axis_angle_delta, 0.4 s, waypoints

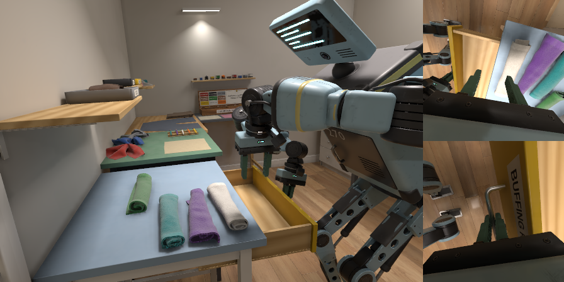R 311 -59 667, 28 16 -95, 96 0 29, 10. L 519 150 895, 1 -17 -99, 100 0 1, 53. Base. Camera 749 766 1162, -17 -95 -25, -98 19 -5

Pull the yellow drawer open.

right position: -0.9 0.0 -0.2; rotation: 0.40 0.83 -0.38 1.3; gripper: 0.5
left position: 0.0 0.0 0.0
